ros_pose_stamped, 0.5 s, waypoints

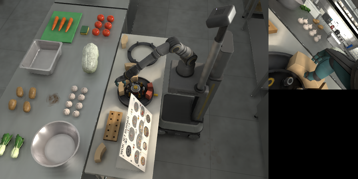R 537 237 83, 0 -1 -100, 100 3 0, 36, tips 13 14 105, 17 63 106, 3 63 106. Base. Camera 252 1232 1560, 10 -55 -83, -99 -16 -1
pose: {position: {x: 0.5369, y: 0.2371, z: 0.0834}, orientation: {x: 0.698, y: 0.716, z: -0.004, w: 0.003}}
gripper: {position: 0.0363}
thumb: {thumb_x: 0.0131, thumb_y: 0.0141, thumb_z: 0.1048}
index: {index_x: 0.0173, index_y: 0.0632, index_z: 0.1056}
middle: {middle_x: 0.0028, middle_y: 0.0628, middle_z: 0.1061}
base: {forward: 0.0000, left: 0.0000, turn_left: 0.000}

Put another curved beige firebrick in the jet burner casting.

pose: {position: {x: 0.5305, y: 0.2037, z: 0.1229}, orientation: {x: 0.773, y: 0.634, z: -0.005, w: 0.003}}
gripper: {position: 0.0557}
thumb: {thumb_x: 0.0131, thumb_y: 0.0050, thumb_z: 0.1038}
index: {index_x: 0.0173, index_y: 0.0729, index_z: 0.1046}
middle: {middle_x: 0.0032, middle_y: 0.0730, middle_z: 0.1051}
